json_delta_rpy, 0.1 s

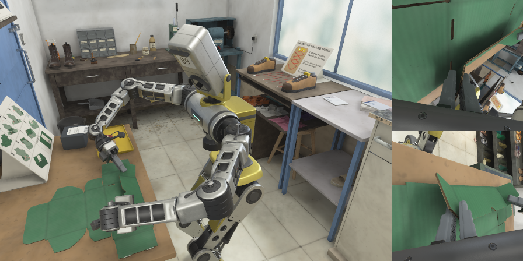R 421 -61 872, -38 68 -62, -14 63 77, 7. L 422 192 870, -37 -68 -64, -14 -64 76, 8. Base. Camera 488 925 1563, -33 -81 -48, -92 39 -1

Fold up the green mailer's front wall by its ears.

{"right": {"grip": 0.00}, "left": {"grip": 0.00}}
